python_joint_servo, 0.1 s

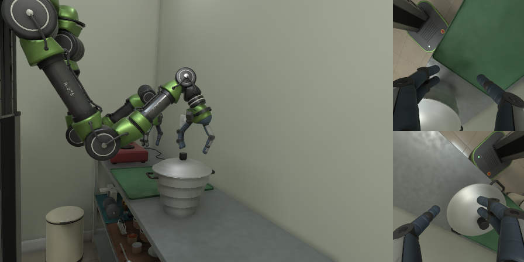R joints -11 23 112 -25 -107 -148, 567 -162 292, -7 5 -100, -82 57 9, 69, tips 0 -44 145, 12 42 146, -12 43 146. L joints -7 4 128 -27 -106 -143, 461 211 234, -7 -6 -100, 73 68 -9, 69, tips 0 44 146, 12 -43 147, -12 -43 146. Torso joints 695. Base. Camera 318 -1033 464, 28 95 -13, 96 -27 7
right.servo_j([-0.195, 0.402, 1.953, -0.444, -1.871, -2.575])
right.gripper.move(0.069)
right.move_thumb(0.000, -0.044, 0.145)
right.move_index(0.012, 0.042, 0.146)
right.move_middle(-0.012, 0.043, 0.146)
left.servo_j([-0.131, 0.067, 2.226, -0.479, -1.843, -2.497])
left.gripper.move(0.069)
left.move_thumb(0.000, 0.044, 0.146)
left.move_index(0.012, -0.043, 0.147)
left.move_middle(-0.012, -0.043, 0.146)
torso.move(0.695)
base.move(0.000, 0.000, 0.000)

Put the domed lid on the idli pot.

right.servo_j([-0.150, 0.400, 1.971, -0.434, -1.870, -2.614])
right.gripper.move(0.070)
right.move_thumb(0.000, -0.043, 0.145)
right.move_index(0.012, 0.043, 0.146)
left.servo_j([-0.130, 0.068, 2.227, -0.479, -1.843, -2.498])
left.gripper.move(0.070)
left.move_index(0.012, -0.044, 0.147)
